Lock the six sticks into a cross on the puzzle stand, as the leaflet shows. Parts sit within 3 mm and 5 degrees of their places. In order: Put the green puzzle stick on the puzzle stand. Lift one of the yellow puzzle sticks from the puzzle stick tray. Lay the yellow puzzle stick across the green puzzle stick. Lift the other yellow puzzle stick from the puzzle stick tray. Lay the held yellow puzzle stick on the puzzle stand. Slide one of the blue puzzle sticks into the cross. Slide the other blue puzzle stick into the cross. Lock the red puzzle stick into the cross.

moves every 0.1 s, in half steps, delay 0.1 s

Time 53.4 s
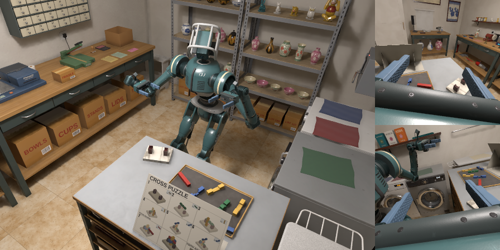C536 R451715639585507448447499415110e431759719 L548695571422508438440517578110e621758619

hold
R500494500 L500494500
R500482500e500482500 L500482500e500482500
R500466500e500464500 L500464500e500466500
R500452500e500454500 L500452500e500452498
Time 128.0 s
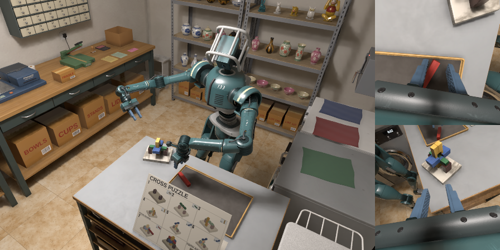C536 R428747605557561445431500428034e458717679 L498771522486597521567493574038e577705496

L550524432506530516500
L544522442506526514500
L536518452504522512500
L524512468502516508500
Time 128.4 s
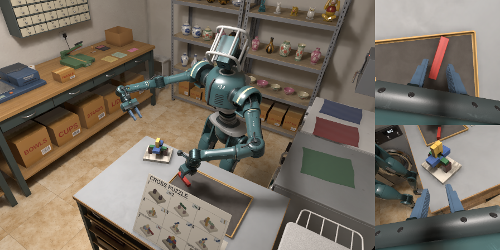C536 R428747605557561445431500428034e458717679 L508776509481593530581498559038e591707494

L514506480502508506500
L506504490500504502500
hold
hold
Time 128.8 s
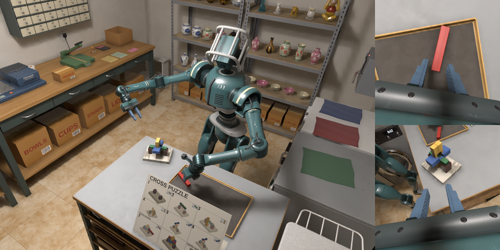C536 R428747605557561445431500428034e458717679 L511777506479592532584500554038e595707495

hold
L500506502
L500516502
L502528502502502500500
L502536502
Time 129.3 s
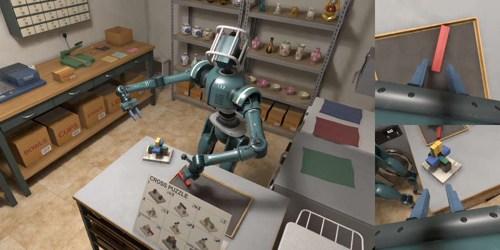C536 R428747605557561445431500428034e458717679 L511779506479592532584500554038e595708495

L500540502500502500500
L500536500
L500526500
L500516500
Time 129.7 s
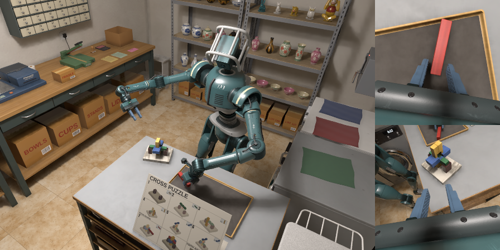C536 R428747605557561445431500428034e458717679 L511787506480592533585500552038e593711496

L500508500
hold
hold
L500500500500500500462
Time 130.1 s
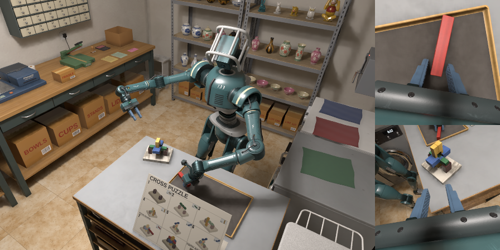C536 R428747605557561445431500428034e458717679 L511789506480592533585500552038e593712496

hold
hold
hold
hold
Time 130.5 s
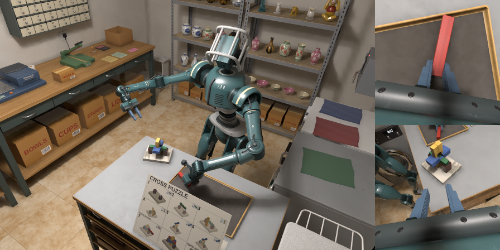C536 R428747605557561445431500428034e458717679 L511789506480592533585500552021e593712496

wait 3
L500490500
L500480502
L498466508500496500500
L494458518500492498500
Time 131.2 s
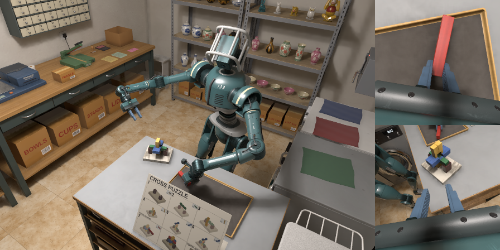C536 R428747605557561445431500428034e458717679 L511786506480592533585500552020e593711496

L488456534498484498500
L484462552498478498500
L480468568498470498500e494482496
L478474578500466498500
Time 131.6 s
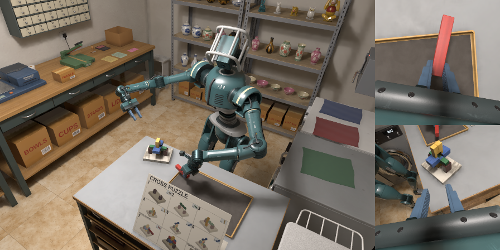C536 R428747605557561445431500428034e458717679 L508778515477593528577500563020e595708495

L476476584500464498500
L476476584500462498500
L476474584502462500500
L478476584502462500500
